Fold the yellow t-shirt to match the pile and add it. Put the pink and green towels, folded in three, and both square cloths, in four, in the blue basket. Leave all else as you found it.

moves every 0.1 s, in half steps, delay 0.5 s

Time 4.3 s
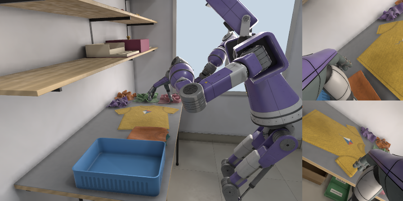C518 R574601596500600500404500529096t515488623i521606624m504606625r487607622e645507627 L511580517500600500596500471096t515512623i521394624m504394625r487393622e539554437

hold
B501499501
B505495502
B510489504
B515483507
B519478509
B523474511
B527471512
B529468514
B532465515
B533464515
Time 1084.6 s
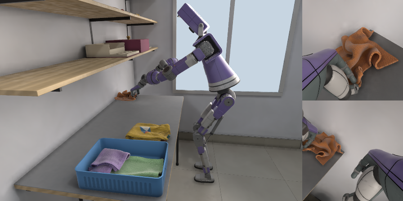C518 R493606737482598502402482512024t515520624i515574625m506544574r490540566e592564769 L457633692493600502597507478000t516460621i517444623m506457568r490460560e534566633

Lt503480492i503517492m500499499r500499499
R498500499 L498504499i503518492m500499499
Lr500499500
hold
Lt502481492
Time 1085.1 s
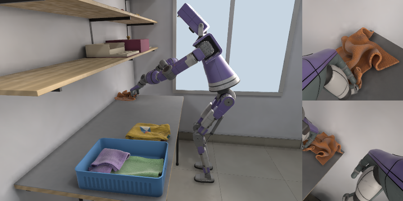C518 R494606737482598502402482512024t515520624i515574625m506544574r490540566e592564769 L456632692493600502597507478000t515461622i516445623m506456564r490458556e533565634

Li497511494
hold
hold
Li497510495
hold
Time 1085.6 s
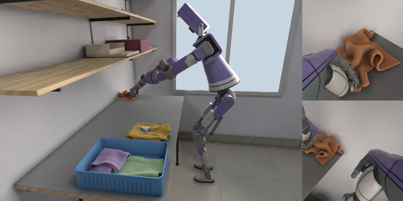C518 R493606737483598502402482512024t515520624i515574625m506544574r490540566e592564769 L455632692493600502597507478000t514452619i523452621m506455562r490457556e533565634

hold
Lt504493497i498509495
hold
L502498494i499509495
L503492492
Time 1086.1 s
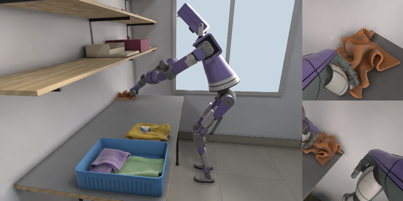C518 R493606737483598502402482512024t515520624i515574625m506544574r490540566e592564769 L455632692493600502597507478000t513447618i522454620m506455562r490457556e533565634

L503486491i501509496
L505482491e492498474
L505482491e492498474
L503482492t507492497i500509495e493498478
L501488496500500500500
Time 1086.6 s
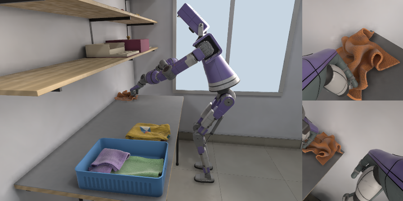C518 R493606737483598502402482512024t515520624i515574625m506544574r490540566e592564769 L456632691493600502597507478000t509447618i519455620m506455562r490457556e533565632

L501494498
Lt505512506i497489505m500502512r500503510
Lt505510506i497490505
Lt506512506i498489505r500503507
L502496501t507514504i498489503m500500502r500500503
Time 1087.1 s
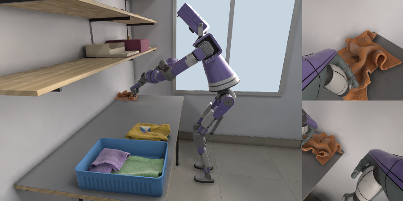C518 R493606737483598502402482511024t515520624i515574625m506544574r490540566e592564769 L457628689493600502597507478000t510447618i520457620m506455562r490457556e532565626

L503490499t507510503i498492502m500499501r500500501
L503486497t506516503i498486503
L503486497t506512504i499488504
L503490499502502507500t505517503i498484504
L504494501505506515500t503506501i500495501
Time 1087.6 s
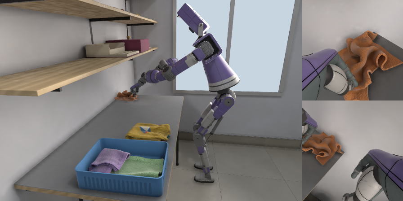C518 R493606737483598502402482512024t515520624i515574625m506544574r490540566e592564769 L457627689493600502597507478000t508452621i518452623m506457574r490460565e532565626

L504498501506508519500t501507500i499494500
L502498501507508522500t501501500i500498500
L503500503507508522500t501505500i499495499
L503502503507508522500t501501500i499499499
L503500503507508522500t501506501i499495500
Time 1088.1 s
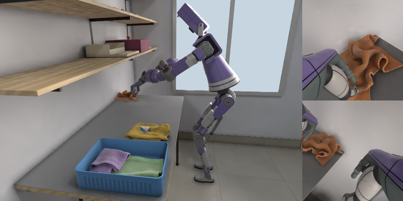C518 R493606737483598502402482512024t515520624i515574625m506544574r490540566e592564769 L458624689488599503596513476005t514467624i516439626m506456575r490460566e532567622

L502500501507508522500t500502500i499498500
L502500501507508522500t500507500i500493500
L502500501507508522500t500507500i500493500
L500508500503506514500
L497516501
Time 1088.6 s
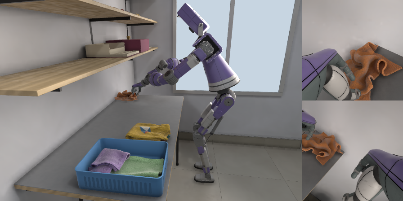C518 R493606737483598502402482512024t515520624i515574625m506544574r490540566e592564769 L458624690469594511590533470012t515472624i515434625m506456575r490460566e536572615

L497520503
L497522501
L500518500
L500514500
L500512500
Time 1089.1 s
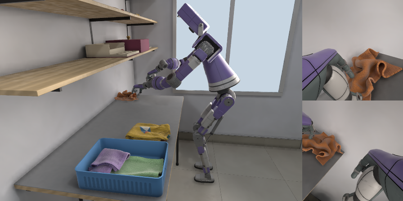C518 R493606737483598502402482512024t515520624i515574625m506544574r490540566e592564769 L457625691457589517582546467024t515480624i515426625m506456575r490460566e540576613

L500510500e499498504
Le497498501
hold
L501504492t501501500
L505504485t501502500
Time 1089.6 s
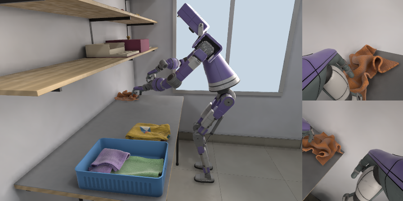C518 R493606737483598502402482512024t515520624i515574625m506544574r490540566e592564769 L457629691457589517582546467024t515480624i515426625m506456575r490460566e541577616

L509504480
L511502476
L511502476t499505501
L510502478t498505501
L512502479t498505501
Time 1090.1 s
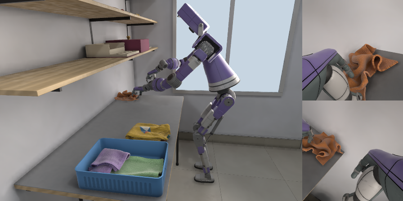C518 R493606737483598502402482512024t515520624i515574625m506544574r490540566e592564769 L458629690457589517582546467022t516478624i515426625m506456575r490460566e541578614

L513504477
L511504476t498506501
L510504478
L506504483500500500500
L503504491t498507500
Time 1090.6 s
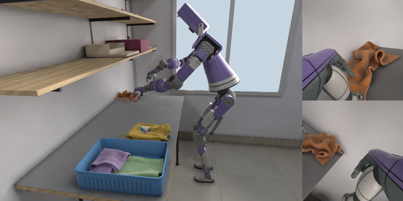C518 R493606737482598502402482512024t515520624i515574625m506544574r490540566e592564769 L461629684457589517582546467023t516479624i515426625m506456575r490460566e542579607

Lt497508500
hold
Lt497508500
L501504490
L505504480e500496481
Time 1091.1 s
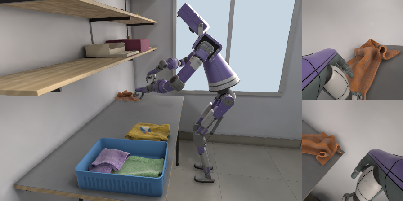C518 R493606737483598502402482512024t515520624i515574625m506544574r490540566e592564769 L463629680457588518582547467023t516479625i515426625m506456575r490460566e544580603

L507504475t498508500
L507504475
L507506475
L507506475t498507501
L508506473
L506506472t497507501
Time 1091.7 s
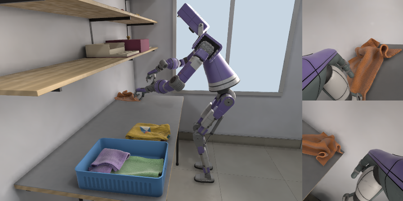C518 R493606737482598502402482512024t515520624i515574625m506544574r490540566e592564769 L463629678457588518582547467025t515481624i515426625m506456575r490460566e544579600

L506506472
L508506473
L508506473
L506506472
L507508475
